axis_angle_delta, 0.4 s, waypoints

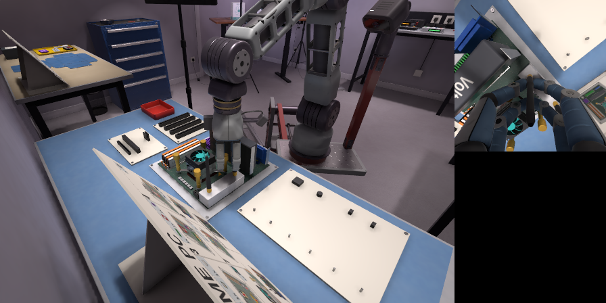R 712 -313 78, 1 0 -100, 99 16 1, 6, tips 18 -11 146, 18 11 146, -18 4 146, -18 -6 145. Base. Camera 1157 -263 439, -81 -9 -59, -11 99 -1

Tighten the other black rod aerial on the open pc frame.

position: 1.0 0.4 0.1; rotation: -0.01 -0.01 1.00 33.7; gripper: 0.8; thumb: 0.0 -0.1 0.0; index: 0.0 0.1 0.0; middle: 0.0 0.2 0.0; ring: 0.0 -0.1 0.0
base: 0.0 0.0 0.0
